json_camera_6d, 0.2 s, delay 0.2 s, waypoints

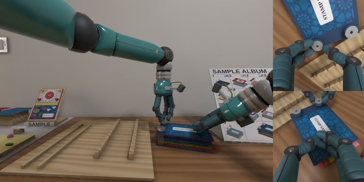R 198 116 426, -54 58 61, 72 -6 69, 0, tips 0 -5 145, 12 4 146, -12 3 145. L 105 103 524, 1 100 8, -70 6 -71, 18, tips 0 17 144, 12 -18 146, -12 -18 146. Base. Head 36 4. Camera 212, 0 -100 -8
{"right": {"position": [0.198, 0.116, 0.426], "rotation": [-0.443, -0.809, 0.385, 0.717, -0.061, 0.695], "gripper": 0.000, "thumb": [0.000, -0.005, 0.145], "index": [0.012, 0.004, 0.146], "middle": [-0.012, 0.003, 0.145]}, "left": {"position": [0.105, 0.103, 0.524], "rotation": [0.714, 0.045, -0.698, -0.700, 0.061, -0.712], "gripper": 0.018, "thumb": [0.000, 0.017, 0.144], "index": [0.012, -0.018, 0.146], "middle": [-0.012, -0.018, 0.146]}, "base": [0.000, 0.000, 0.000], "head": [0.620, 0.077]}

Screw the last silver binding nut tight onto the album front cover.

{"right": {"position": [0.198, 0.119, 0.425], "rotation": [-0.444, -0.807, 0.390, 0.716, -0.058, 0.695], "gripper": 0.000, "thumb": [0.000, -0.003, 0.145], "index": [0.012, 0.003, 0.146], "middle": [-0.012, 0.003, 0.146]}, "left": {"position": [0.107, 0.099, 0.524], "rotation": [0.975, 0.012, -0.222, -0.222, 0.073, -0.972], "gripper": 0.034, "thumb": [0.000, 0.026, 0.145], "index": [0.012, -0.025, 0.146], "middle": [-0.012, -0.025, 0.146]}, "base": [0.000, 0.000, 0.000], "head": [0.619, 0.077]}
